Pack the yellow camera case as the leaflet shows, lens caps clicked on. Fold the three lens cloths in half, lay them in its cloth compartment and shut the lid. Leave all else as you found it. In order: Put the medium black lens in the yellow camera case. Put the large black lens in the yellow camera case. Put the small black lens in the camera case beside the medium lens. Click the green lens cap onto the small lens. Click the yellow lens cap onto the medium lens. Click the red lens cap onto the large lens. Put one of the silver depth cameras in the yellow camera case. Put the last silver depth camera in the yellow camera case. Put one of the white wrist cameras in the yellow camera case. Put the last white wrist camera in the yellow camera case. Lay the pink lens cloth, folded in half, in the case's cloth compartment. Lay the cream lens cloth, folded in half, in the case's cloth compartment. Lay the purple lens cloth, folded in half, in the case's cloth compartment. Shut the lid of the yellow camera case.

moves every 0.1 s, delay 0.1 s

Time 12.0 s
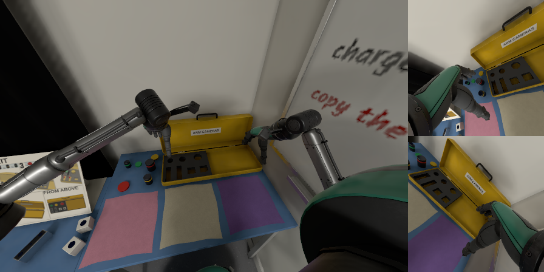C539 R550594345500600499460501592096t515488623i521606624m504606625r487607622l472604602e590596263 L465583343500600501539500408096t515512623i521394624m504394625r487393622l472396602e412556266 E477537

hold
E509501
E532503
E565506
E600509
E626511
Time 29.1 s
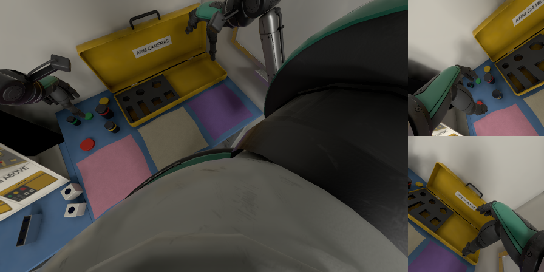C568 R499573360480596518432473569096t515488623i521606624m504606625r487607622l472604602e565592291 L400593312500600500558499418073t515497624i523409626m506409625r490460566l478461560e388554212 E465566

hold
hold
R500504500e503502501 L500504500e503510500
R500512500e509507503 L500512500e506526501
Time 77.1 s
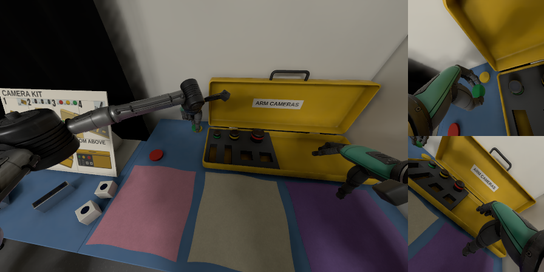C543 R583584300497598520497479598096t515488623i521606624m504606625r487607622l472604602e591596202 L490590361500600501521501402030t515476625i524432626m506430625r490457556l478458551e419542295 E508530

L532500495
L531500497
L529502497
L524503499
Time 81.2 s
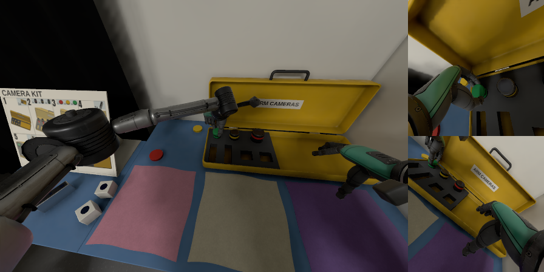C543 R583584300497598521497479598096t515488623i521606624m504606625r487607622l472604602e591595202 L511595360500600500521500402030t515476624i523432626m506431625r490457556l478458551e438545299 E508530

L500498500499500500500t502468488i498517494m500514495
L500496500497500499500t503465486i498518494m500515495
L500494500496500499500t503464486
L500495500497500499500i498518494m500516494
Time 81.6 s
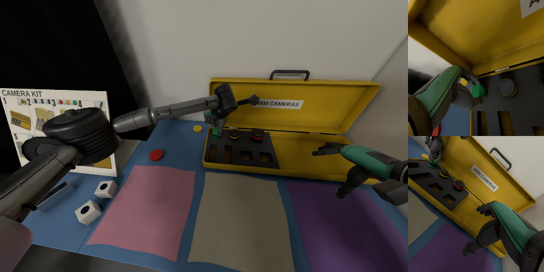C543 R583584300497598520497479598096t515488623i521606624m504606625r487607622l472604602e591595202 L511594360501600497521497402029t515475624i524432625m506430625r490457556l478458551e439544299 E508530

L500497500
L500499500499500500500
hold
hold
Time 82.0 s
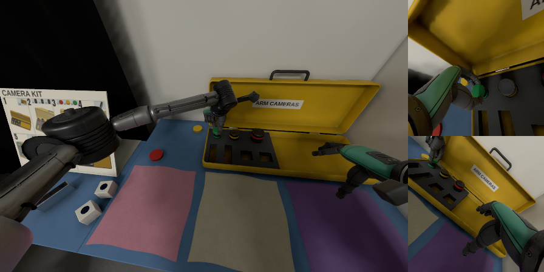C543 R583584300497598520497479598096t515488623i521606624m504606625r487607622l472604602e591595202 L511593360501600495521495402029t514475624i524432625m506430625r490457556l478458551e439544299 E508530

L500501500
L500503500
L500504500
L500504500
L500504500
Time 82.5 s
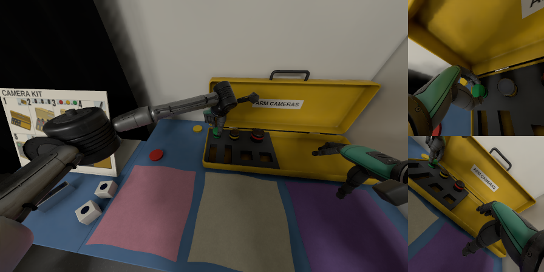C543 R583584300497598520497479598096t515488623i521606624m504606625r487607622l472604602e591595202 L511594360501600495521495402029t514475624i524432625m506430625r490457556l478458551e439544299 E508530

L500504499
L500503499
L500503500
L500504500
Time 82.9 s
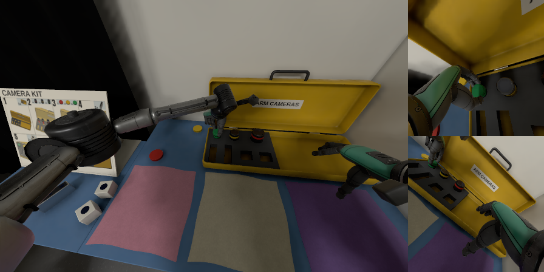C543 R583584300497598520497479598096t515488623i521606624m504606625r487607622l472604602e591595202 L511596359501600495521495402029t514475624i524432625m506430625r490457556l478458551e439545299 E508530

L500504500
L500503500t505465486i497519494
L500504500
L500506500
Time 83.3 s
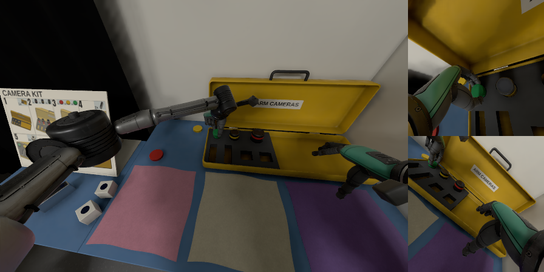C543 R583584300497598521497479598096t515488623i521606624m504606625r487607622l472604602e591595202 L511597360501600495521495402029t514475624i525432625m506430625r490457556l478458551e439546299 E508530

L499507500
L499508499
L499508500
hold
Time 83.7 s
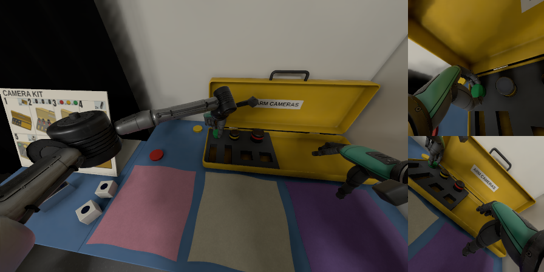C543 R583584300497598521497479598096t515488623i521606624m504606625r487607622l472604602e591595202 L511597360502600496521496402029t514475624i525433625m506430625r490457556l478458551e439546300 E508530

hold
Lt506464486
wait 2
L500505500t506466487i496517494m500515495
L500503500t506468488m500514495
L500501500t506470489i497515495m500513496
L499499499t505471490m500512496
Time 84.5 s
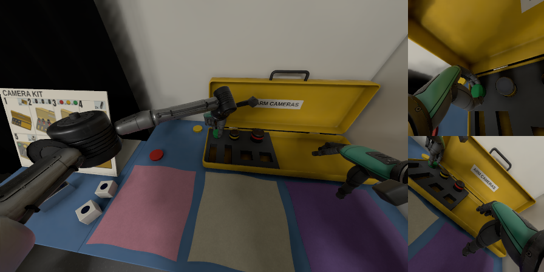C543 R583584300497598521497479598096t515488623i521606624m504606625r487607622l472604602e591595202 L511597360501600496521496402029t514476624i523433625m506431624r490457556l478458551e439546299 E508530

L499498499t504474492i498513496m500510497e499495501
L500496500
L500494500t502474492
L500494500
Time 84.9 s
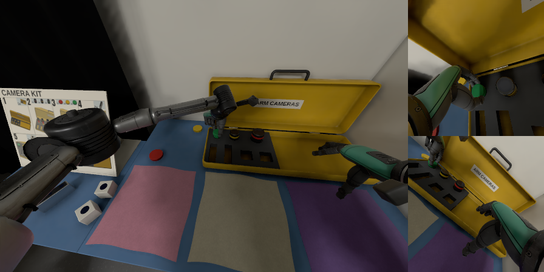C543 R583584300497598520497479598096t515488623i521606624m504606625r487607622l472604602e591595202 L511596359501600495521495402030t517476624i523432625m506430625r490457556l478458551e439544299 E508530

hold
L500499500
hold
Lt501475492
hold
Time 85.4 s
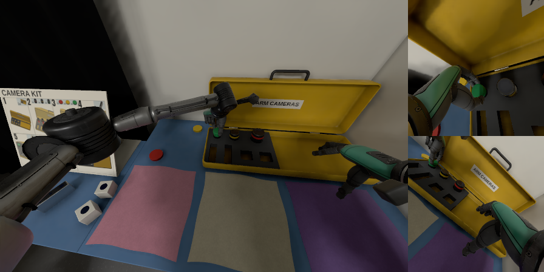C543 R583584300497598520497479598096t515488623i521606624m504606625r487607622l472604602e591595202 L511595360501600495521495402030t517476624i523431625m506430625r490457556l478458551e439544299 E508530

L500501499
L500503499
L500505499
L499505500t500481495i499511498m500508498
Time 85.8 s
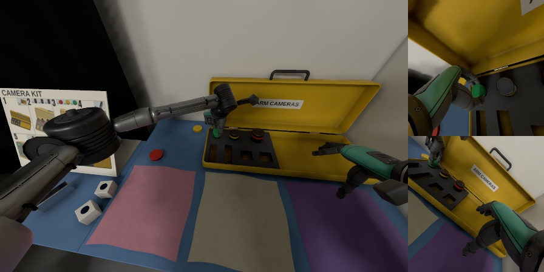C543 R583584300497598520497479598096t515488623i521606624m504606625r487607622l472604602e591595202 L511596359501600495521495402030t516476624i523432625m506430625r490457556l478458551e439544299 E508530

Lt500493498i500504499m500503499
Lt500501500i500499500m500499500
Lt500501500
Lt500502500i499498500m500498500
Lt500502500i499498500m500498500
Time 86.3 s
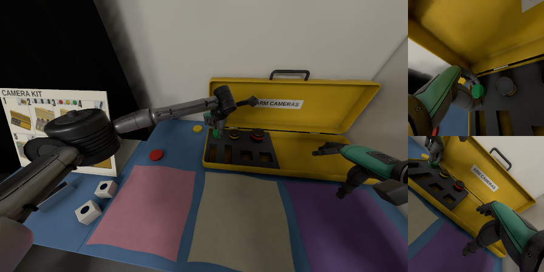C543 R583584300497598520497479598096t515488623i521606624m504606625r487607622l472604602e591595202 L511597359501600495521495402034t516478624i524430625m506429625r490457556l478458551e439545299 E508530

Lt500506500i500494500m500494500r500501501l500501501
Lt500506500i500493500m500493500r500501502l500500503
Lt499504500i501495500m500496500r500502506l501502505
Lr500501504l500501503
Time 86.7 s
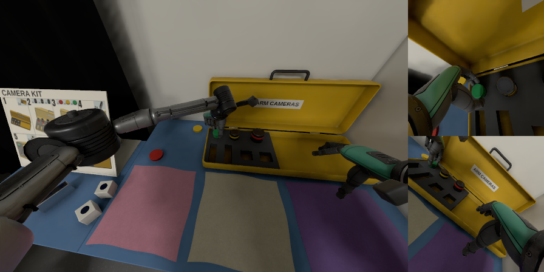C543 R583584300497598520497479598096t515488623i521606624m504606625r487607622l472604602e591595202 L511597359501600495521495402044t516483624i523425626m506424625r490457557l478459552e439545299 E508530

Lr500502506l501502505
Lr500501505
Ll501501503
Ll500500502
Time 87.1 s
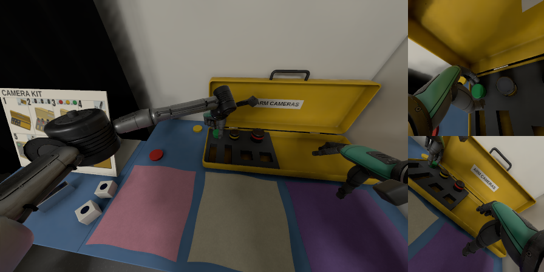C543 R583584300497598520497479598096t515488623i521606624m504606625r487607622l472604602e591595202 L511597359501600495521495402047t515484624i524423626m506422625r490460563l479461558e439545299 E508530

Lr500500501l500500501
L500499500
L500494500
L500488499
L497486499
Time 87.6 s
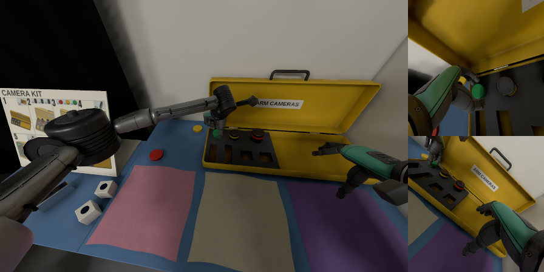C543 R583584300497598520497479598096t515488623i521606624m504606625r487607622l472604602e591595202 L511596359501600495521495402047t515484624i524423626m506422625r490460566l479461559e439545299 E508530

L493488499
L485490499501502500500
L479492498503505501500
L474494499504506501500
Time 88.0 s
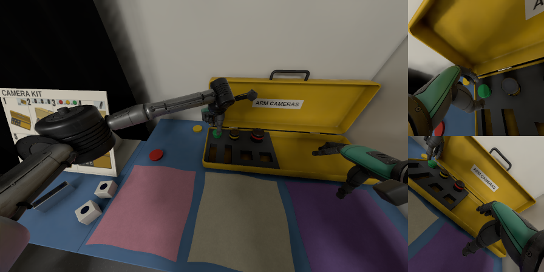C543 R583584300497598520497479598096t515488623i521606624m504606625r487607622l472604602e591595202 L506591359501600497519497402047t515484624i524423626m506422625r490460566l479461559e432543299 E508530

L473496501503506500500t500503500i500497500m500497500
L474499505t500506500i500494500m500494500e475496494
L476501508
L478501512
